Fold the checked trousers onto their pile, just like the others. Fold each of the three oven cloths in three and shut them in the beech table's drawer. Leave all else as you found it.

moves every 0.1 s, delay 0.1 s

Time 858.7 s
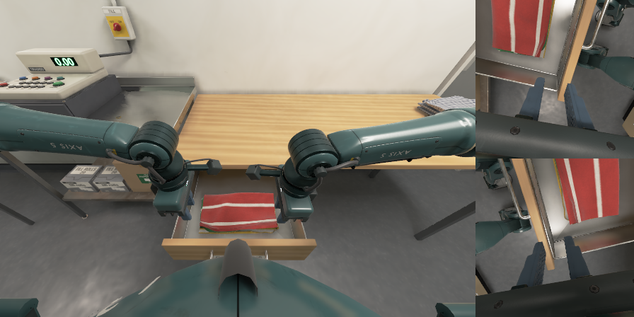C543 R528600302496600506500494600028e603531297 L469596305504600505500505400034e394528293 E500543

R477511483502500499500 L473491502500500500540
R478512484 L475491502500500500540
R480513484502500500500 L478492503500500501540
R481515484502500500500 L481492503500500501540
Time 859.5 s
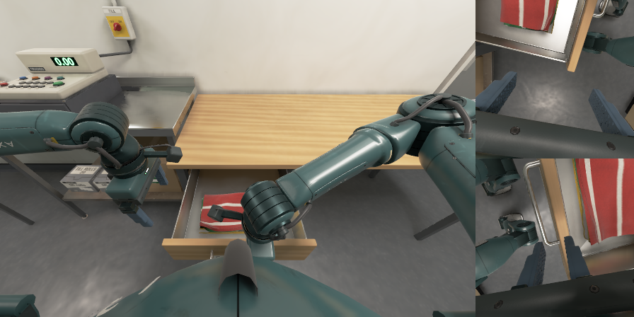C543 R511611288499599513500487599028e578538310 L451589307504600505500505400106e379528276 E500543

R487524488503500500500 L489492504
R490525491502500499500e477517502 L489492504
R495526496e485515500 L489492504
R498526501501500500500e493514499 L490492504
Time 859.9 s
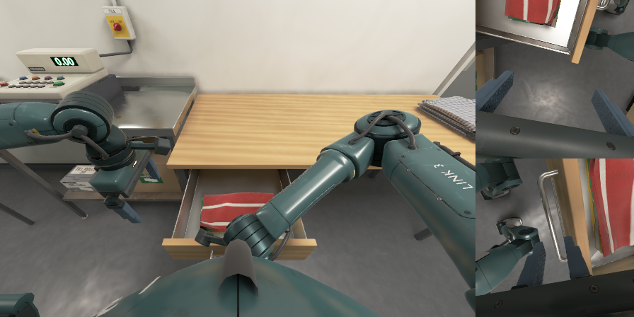C543 R505622283500599517500483599028e566546312 L445586308504600505500505400110e377529272 E500543

R500522504 L493493504
R500516504 L496495503
R500508503 L498497501
hold
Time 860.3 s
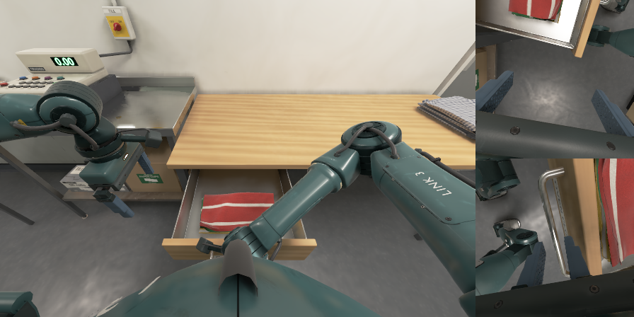C543 R504631284500598518500482598028e564551311 L442583310504600505500505400110e375528270 E500543

R500500500
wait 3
R500499500
hold
hold
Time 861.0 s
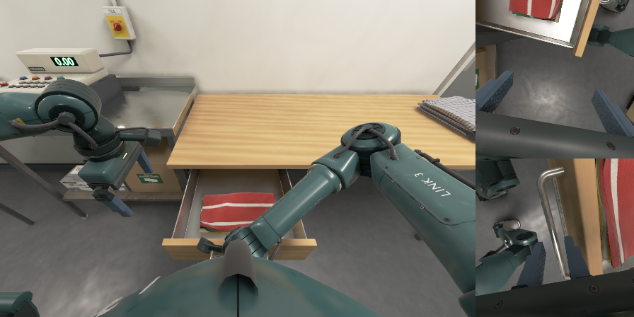C543 R505631284500598518500482598028e564552311 L442582310504600505500505400110e375528269 E500543

hold
R500508502
R500515504
R500517504
R501514503
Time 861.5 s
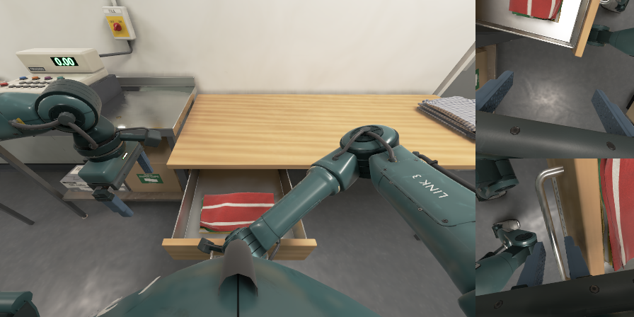C543 R504634285500598518500482598028e564553311 L442582310504600505500505400110e375528269 E500543

R500508501
hold
hold
R500500500501500500472
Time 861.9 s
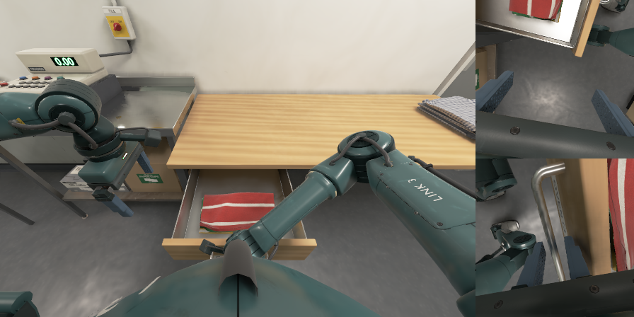C543 R505638285500598518500482598028e564556310 L442582310504600505500505400110e375528269 E500543

hold
hold
hold
R500500500
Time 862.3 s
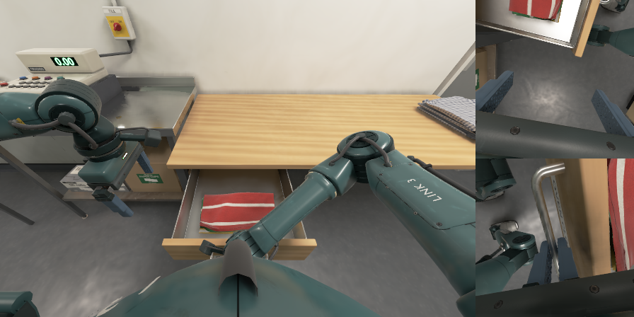C543 R505638286500598519500481598010e564556310 L442582310504600505500505400110e375528269 E500543

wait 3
R500500506501501500500
R500500513503501500500
R500500523507501500500
R500500533510501500500 L500501501
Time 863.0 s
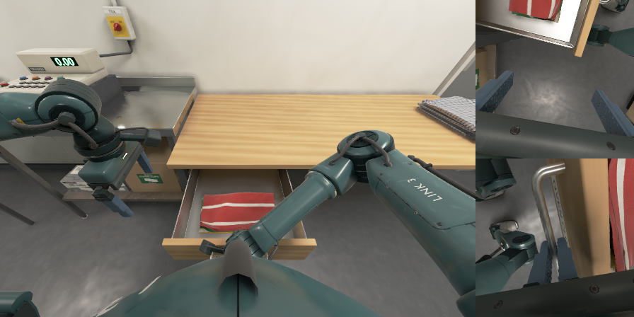C543 R505638286500598519499481598010e564555311 L442582310504600505500505400110e375528270 E500543

R500500536511501500500
R500500536511502500500
R500499535511502500500e498494501
R500499535511502500500e497494501
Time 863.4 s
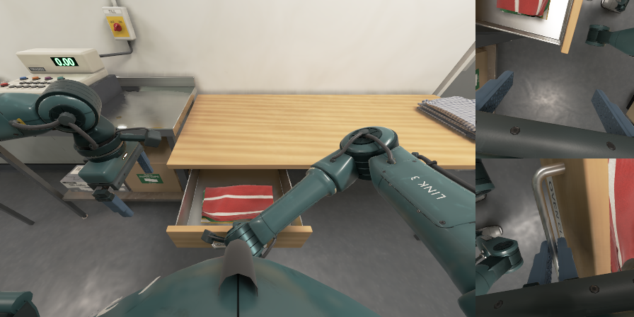C543 R505638297500595530499470595010e565554311 L442582310504600505500505400110e375528270 E500543

R500499535511502500500e498495501
R500499535511502500500 Le500496499
R500499536512502500500
R500499536512502500500
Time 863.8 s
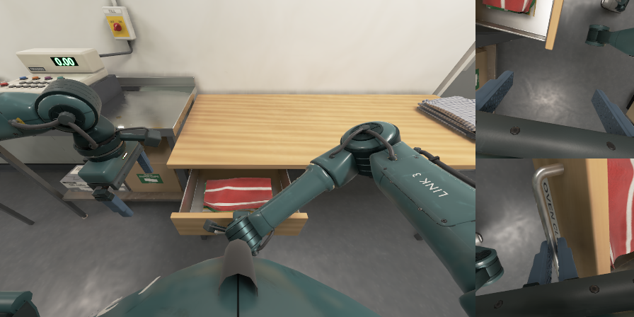C543 R505638308500591541499459591010e564551311 L442582310504600505500505400110e375528270 E500543

R500498535512502500500
R501498535512502500500
R501498535512502500500
R501498535512502500500
